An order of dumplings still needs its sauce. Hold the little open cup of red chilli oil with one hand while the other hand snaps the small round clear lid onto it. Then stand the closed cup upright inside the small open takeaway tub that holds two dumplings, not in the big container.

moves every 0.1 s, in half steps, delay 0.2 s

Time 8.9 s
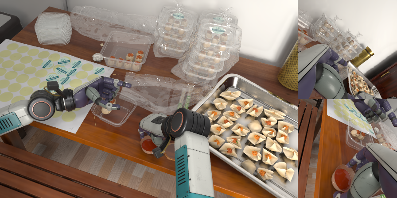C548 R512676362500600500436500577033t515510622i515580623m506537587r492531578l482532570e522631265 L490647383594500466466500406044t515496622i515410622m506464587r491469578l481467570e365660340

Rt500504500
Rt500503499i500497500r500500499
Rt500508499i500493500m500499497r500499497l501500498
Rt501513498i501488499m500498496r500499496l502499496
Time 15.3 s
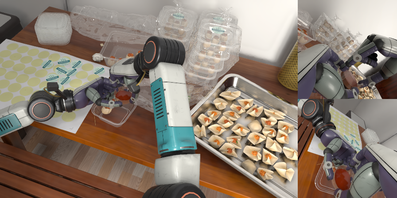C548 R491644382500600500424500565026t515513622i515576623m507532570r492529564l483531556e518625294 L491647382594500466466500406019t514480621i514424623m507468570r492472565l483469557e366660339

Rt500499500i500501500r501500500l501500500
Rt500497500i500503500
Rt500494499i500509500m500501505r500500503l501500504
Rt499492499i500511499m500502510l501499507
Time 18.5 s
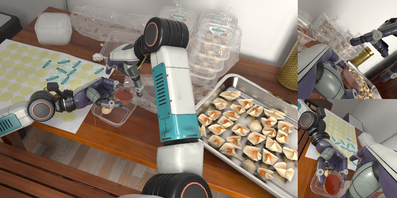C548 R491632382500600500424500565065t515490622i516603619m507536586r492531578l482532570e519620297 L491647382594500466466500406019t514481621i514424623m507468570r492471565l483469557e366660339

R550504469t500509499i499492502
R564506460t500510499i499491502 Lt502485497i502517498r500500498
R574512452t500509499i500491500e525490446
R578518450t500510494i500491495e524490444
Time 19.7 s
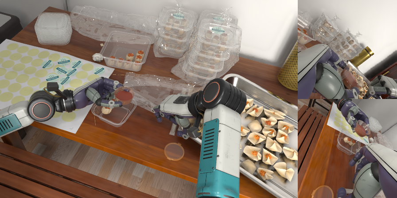C548 R526661361500600500424500564029t515515609i515581611m507536586r491531578l482532570e525624271 L491647382594500466466500406019t515481622i514425623m507468570r492472565l483469557e366661339

R519544487t500500499i500501499m500500501r500499500l500500501
R512528491t500499499m500500501r500500501
R505512496
hold
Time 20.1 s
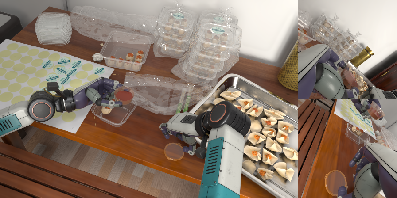C548 R531672358500600500424500565028t515515608i515581609m506536586r491531578l481532570e524627270 L491647382594500466466500406019t515481622i514425623m507468570r492472565l483469557e366661339

hold
hold
hold
hold
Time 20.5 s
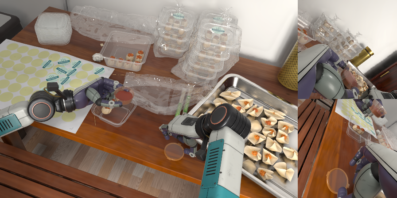C548 R531672358500600500424500565030t515514608i515582609m506536586r491531578l481532571e524627270 L491647382594500466466500406019t515481622i514425623m507468570r492472565l483469557e366661339

hold
hold
R498512501t500496505i500503505
R495528504t500494507i500505507
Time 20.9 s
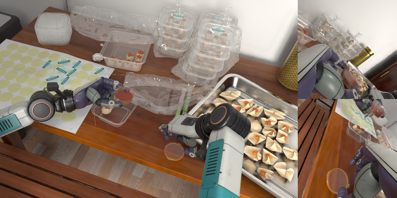C548 R531672358500600500424500565030t515514608i515582609m506536586r491531578l481532571e524627270 L491647382594500466466500406019t515481622i514425623m507468570r492472565l483469557e366661339

R495532504
R499528503t500498503
R500520500
R500516500
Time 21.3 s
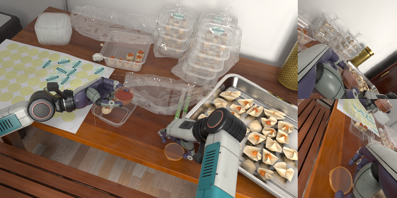C548 R530679359500600500424500565038t515508615i515587616m506536586r491531578l481532571e523630271 L491647382594500466466500406019t515481622i514425623m507468570r492472565l483469557e366661339

R498514501
R498516501
hold
R497516499t499500501
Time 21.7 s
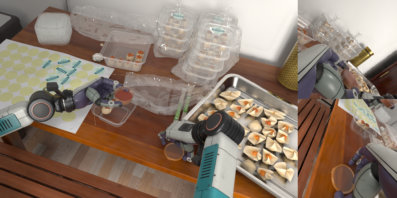C548 R530680359501600500424501565038t516509615i515587616m506536586r491531578l481532571e522630271 L490647382594500466466500406019t515481622i514425623m507468570r492472565l483469557e366661339

hold
hold
Rt499504495i500496495
Rt500505493i500494493
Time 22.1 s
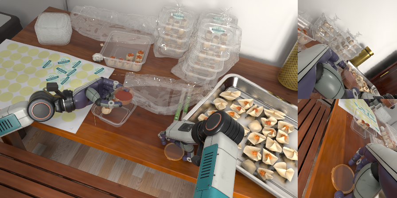C548 R530680359501600500424501565038t516509615i515587616m506536586r491531578l481532571e522630271 L490647382594500466466500406019t515481622i514425623m507468570r492472565l483469557e366661339

Rt500505495
Rt500504500i501494500m500500499r500500498l501500499
Rt500505499i501492499m500498496r500499496l502499496
hold
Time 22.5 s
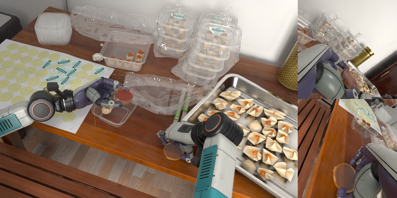C548 R530682359500600500424500565031t515514609i515583609m506536586r491531578l482532570e522631271 L491647382594500466466500406019t515481622i514425623m507468570r492472565l483469557e366661339

Ri501494499m501498496r500499496l502499496
Rm501498496r500499496l502499496
Rm500499496r500499496l501499496
Ri500498500m500499496r500499496l501500497
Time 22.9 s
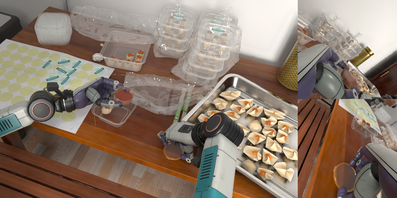C548 R530682359500600500424500565026t515515608i516579609m507533581r492530574l483530565e522631271 L491647382594500466466500406019t515481622i514425623m507468570r492472565l483469557e366661339

R500502500m500499496r500499496
R498496501t500503500m500500497r500499496l500501499
R498490501l500501499
R499484498
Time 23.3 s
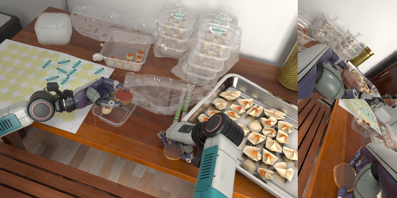C548 R530682359500600500424500564025t515515608i515579609m507532576r492529570l483530561e522631271 L491647382594500466466500406019t515481622i514425623m507468570r492472565l483469557e366661339

R497476499i500497499m500500499r500500498
R494466502r500500498
R491448505m500500498l501500500
R486428507r500500497e513472502
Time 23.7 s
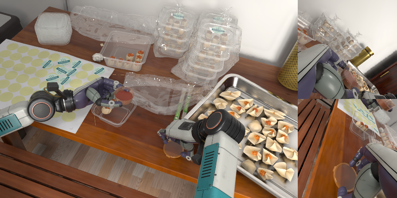C548 R530677359500600500424500565026t515516608i515579609m507533575r492529568l483531560e523629271 L491647382594500466466500406019t515481622i514425623m507468570r492472565l483469557e366661339

R479416512
R468412518
R460414523
R453416528
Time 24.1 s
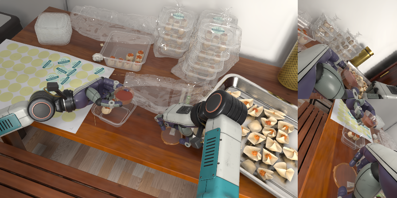C548 R525659362500600500424500565026t515516608i515579609m507533573r492529567l483531559e525624272 L491647382594500466466500406019t515481622i514425623m507468570r492472565l483469557e365660339

R449420529
R445424531
R440438535
R433462539
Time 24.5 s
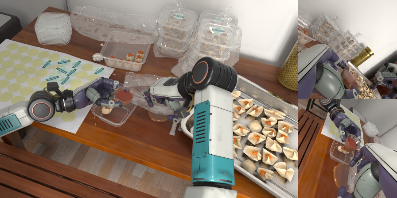C548 R514641368500600500424500565026t515516608i515579609m507533573r492529567l483531559e525620280 L491647382594500466466500406019t515481622i514425623m507468570r492472565l483469557e365660339

R433482539501500502500
R436496536
R449506529
R463510520
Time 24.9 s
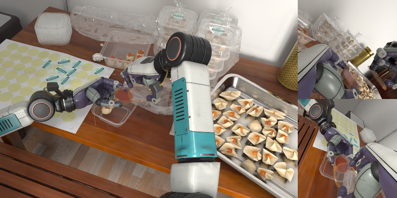C548 R499636377500600500424500565026t515516608i515579609m507533573r492529567l483531559e522621290 L491647382594500466466500406019t515481622i514425623m507468570r492472565l483469557e365660339

R473512514
R480514509
R488512507
R494504502
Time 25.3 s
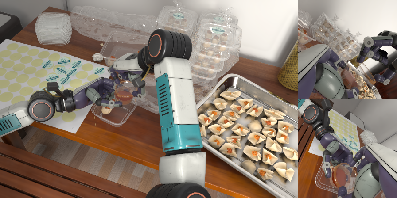C548 R493639381500600500424500565026t515516608i515579609m507533573r492529567l483531559e519623293 L491647382594500466466500406019t515481622i514425623m507468570r492472565l483469557e365660339

hold
hold
R500500500
hold
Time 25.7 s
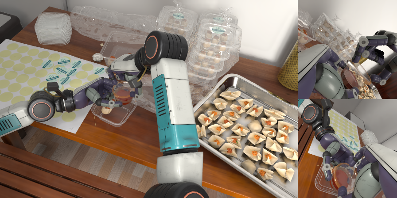C548 R492639381500600500424500565026t515516608i515579609m507533573r492529567l483531559e519623294 L491647382594500466466500406019t515481622i514425623m507468570r492472565l483469557e365660339

hold
hold
R500500500
hold
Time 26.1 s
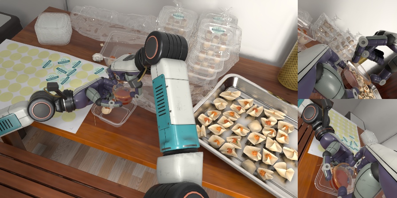C548 R492640381500600500424500565026t515516608i515579609m507533573r492529567l483531559e519623294 L491647382594500466466500406019t515481622i514425623m507468570r492472565l483469557e365660339

hold
hold
R499506498
R502514499
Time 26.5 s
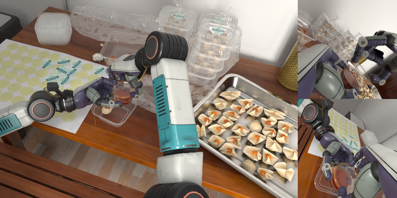C548 R492640381500600500424500565026t515516608i515579609m507533573r492529567l483531559e519623294 L491647382594500466466500406019t515481622i514425623m507468570r492472565l483469557e365660339

R502512499
R500508500
R499508498
R499508498
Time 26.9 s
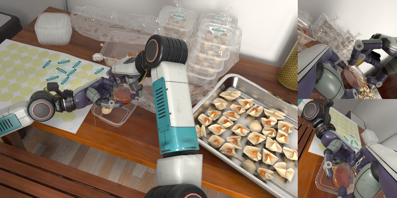C548 R492642381500600500424500565026t515516608i515579609m507533573r492529567l483531559e519624293 L491647382594500466466500406019t515481622i514425623m507468570r492472565l483469557e365660339

hold
R500502500
hold
hold
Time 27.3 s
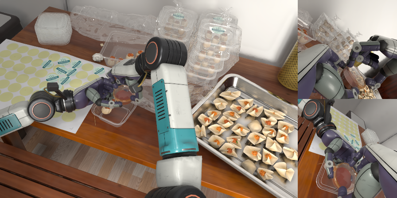C548 R492643381500600500424500565026t515516608i516579609m507533573r492529567l483531559e518625293 L491647382594500466466500406019t514481622i514425623m507468570r492472565l483469557e365660339

hold
Rt500501500i500498500r500500499l500500501
R499496498t500500501i500500501r500500501l500500501
R499494498t500499501i500501501r499500500l501500500
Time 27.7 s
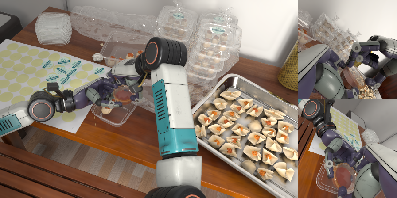C548 R492643381500600500424500565026t515516608i516579609m507533573r492529567l483531559e518625293 L491647382594500466466500406019t514481622i514424623m507468570r492472565l483469557e365660339

R500492500t500499502i500501502r500500499l501500500
R500490500t500498502i500502502r500500499
R498488501t500498503i500502503
R497486499t500494507i500506507m500501505r500500503l500500503
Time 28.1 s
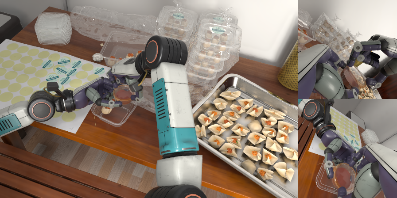C548 R492642381500600500424500565028t515514610i515581611m507533573r492529568l483531559e519624293 L491647382594500466466500406019t515481622i514425623m507468570r492472565l483469557e365660339

R499486498m500502508l499501508
Rt500496504i500504504m500503509r499500503
R500496500m500502508r499501503l500501504
Rr499501503l500501502
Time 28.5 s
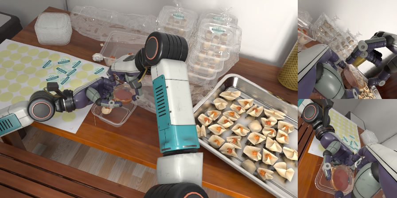C548 R492640381500600500424500565038t515508617i515587618m507535581r492529571l482531565e519623294 L491647382594500466466500406019t515481622i514425623m507468570r492472565l483469557e365660339

Rt500499500m500501503r500501503l500501502
Rt500501497i500499498r500502504l500501505
Rt500505491i500495492
R500500500t501509490i501492488
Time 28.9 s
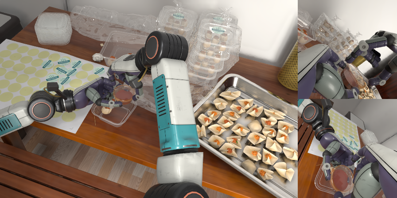C548 R492640381500600500424500565039t515508617i515587618m507536586r492530576l482532568e519623294 L491647382594500466466500406019t515481622i514425623m507468570r492472565l483469557e365660339

Rt501510492i501491490
Rt501509495i501491495
Rt500502499i500498499r500499499l501500499
Rt500500499i500498499r499500500l501500500
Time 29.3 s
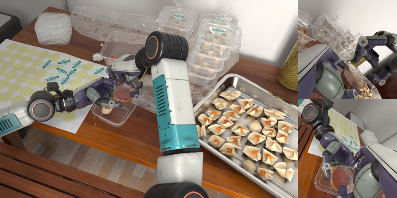C548 R492640381500600500424500565022t516520606i516576606m507536586r492532578l482532571e519623294 L491647382594500466466500406019t515481622i514425623m507468570r492472565l483469557e365660339

Rt501502499i501498499
Ri501496499r500500499
Rt500501500i500499500r501500500
Rt500501500i500499500
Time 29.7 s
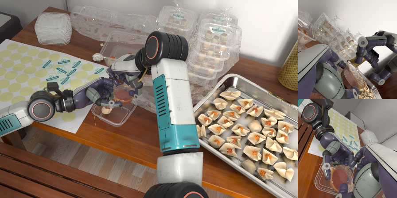C548 R492640381500600500424500565018t517522605i517573605m507536586r491531578l482532570e519623294 L491647382594500466466500406019t515481622i514425623m507468570r492472565l483469557e365660339

R500502500
R498504501t500501499r499500500
R498504501
R498504501
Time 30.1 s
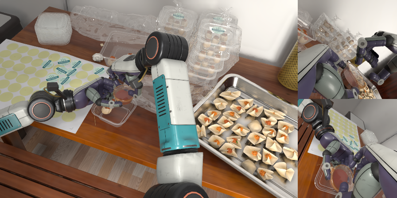C548 R492640381500600500424500565017t517523605i517573605m507536586r492531578l482532570e519623294 L491647382594500466466500406019t515481622i514425623m507468570r492472565l483469557e365660339

R500506500
R500506500
R500506500
R499506498
